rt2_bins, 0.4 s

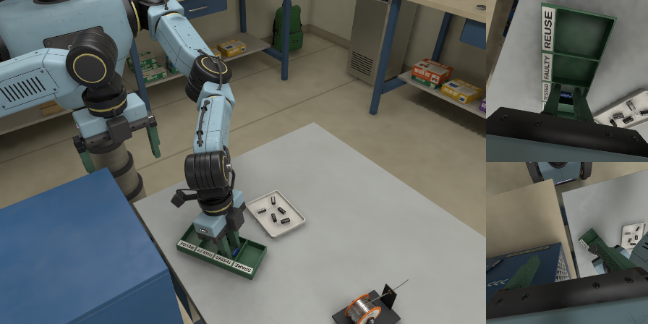R 485 -40 230, 0 0 -100, 0 100 0, 110. L 621 92 18, 16 7 -99, -44 90 -1, 25. Camera 1072 -143 684, -65 40 -64, 55 83 -4

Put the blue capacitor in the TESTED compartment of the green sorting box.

0 128 128 128 128 128 128 0 126 127 143 128 128 128 198
